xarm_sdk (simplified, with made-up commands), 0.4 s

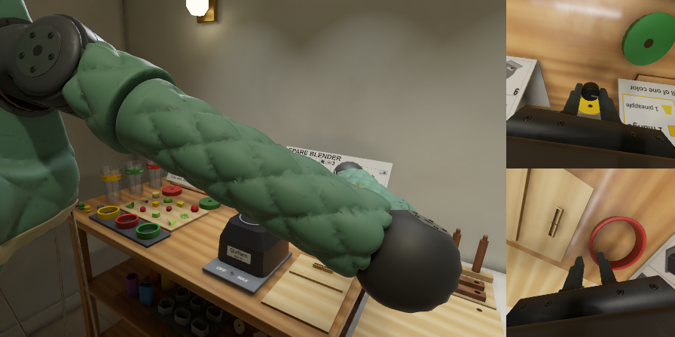R 530 -710 65, 0 0 -100, 90 43 0, 26. L 816 -291 101, 19 -9 -98, 41 91 0, 31. Base. Camera -314 -654 524, 93 25 -28, 27 -96 3
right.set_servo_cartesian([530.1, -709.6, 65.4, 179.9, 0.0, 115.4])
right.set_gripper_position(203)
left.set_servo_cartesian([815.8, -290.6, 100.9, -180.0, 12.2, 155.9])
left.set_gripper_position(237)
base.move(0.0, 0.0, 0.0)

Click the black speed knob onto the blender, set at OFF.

right.set_servo_cartesian([529.9, -710.0, 65.3, 179.9, 0.0, 115.3])
left.set_servo_cartesian([772.6, -302.8, 193.0, -180.0, 11.9, 156.6])
left.set_gripper_position(134)
base.move(0.0, 0.1, 0.0)
